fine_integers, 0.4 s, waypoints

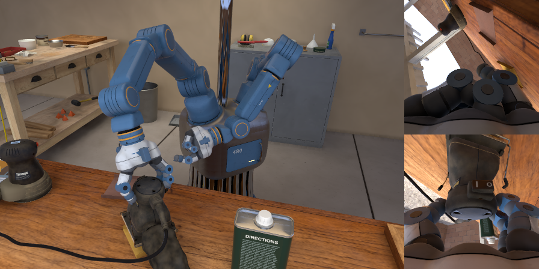R 505 -554 166, 35 12 -93, -23 97 4, 68, tips 0 -48 115, 15 44 117, -18 42 118. L 312 -381 120, -12 -96 -24, 52 15 -84, 0, tips 0 20 119, 15 12 50, -15 12 50. Camera 1096 -740 613, -78 44 -45, 49 87 1
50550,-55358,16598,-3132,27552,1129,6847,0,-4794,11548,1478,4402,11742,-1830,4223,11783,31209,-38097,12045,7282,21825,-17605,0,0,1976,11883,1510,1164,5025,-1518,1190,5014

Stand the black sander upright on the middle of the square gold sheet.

50453,-55368,16649,-3260,27449,1137,5358,0,-2606,11116,1212,2491,11333,-1550,2441,11381,31150,-38060,12110,7293,21808,-17608,279,0,2039,11863,1409,-621,3192,-1514,-654,3127
